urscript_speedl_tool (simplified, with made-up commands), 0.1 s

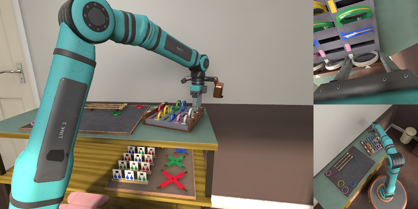R 206 260 870, 1 100 0, 46 0 89, 79. Camera 314, -1 27 96, 100 3 0

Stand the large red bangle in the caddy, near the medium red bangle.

speedl(in_tool([-0.002, -0.004, -0.007, 0.00, 0.00, 0.00]), a=5)
rq_move(50)
